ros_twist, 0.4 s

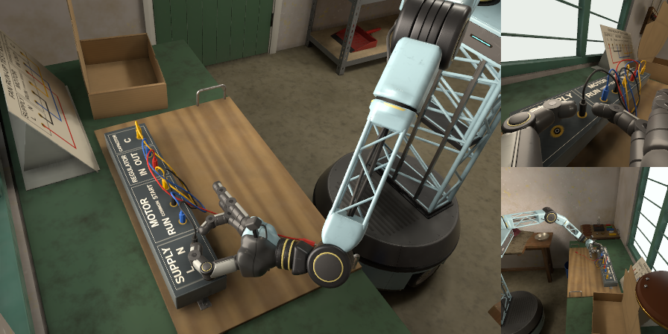R 973 171 82, 64 -74 -20, -75 -66 5, 23, tips 0 -24 158, 30 121 160, 0 22 160, -30 124 158. Camera 1213 660 847, -42 -57 -71, -84 53 7

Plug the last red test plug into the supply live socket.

twist: {linear: {x: -0.032, y: 0.031, z: 0.069}, angular: {x: 0.17, y: 0.08, z: 0.26}}
gripper: {position: 0.022}
thumb: {thumb_x: 0.000, thumb_y: 0.000, thumb_z: 0.000}
index: {index_x: 0.000, index_y: 0.003, index_z: -0.003}
middle: {middle_x: 0.000, middle_y: 0.000, middle_z: 0.000}
ring: {ring_x: 0.000, ring_y: 0.002, ring_z: -0.002}
